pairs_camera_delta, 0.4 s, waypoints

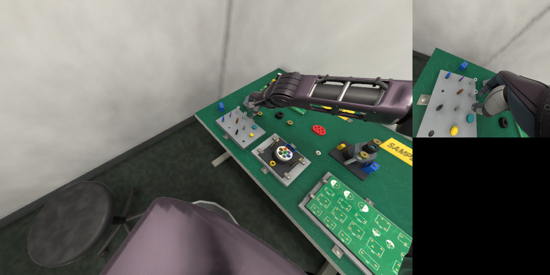R 171 -95 526, 0 55 84, -12 -83 54, 7, tips 13 25 105, 13 53 105, 5 37 62, -8 34 55, -18 33 50. Base. Camera 1254, 0 -54 -84

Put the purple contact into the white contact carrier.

position x=-58 y=-35 z=+57 rotation rx=+0.4 ry=+0.0 rz=+0.0 grip=-1 thumb thumb_x=+0 thumb_y=+0 thumb_z=+0 index index_x=+0 index_y=+0 index_z=+0 middle middle_x=+0 middle_y=+0 middle_z=-1 ring ring_x=+0 ring_y=+0 ring_z=+0 little little_x=+0 little_y=+0 little_z=+0 | base forward=+0 left=+0 turn_left=+0.0
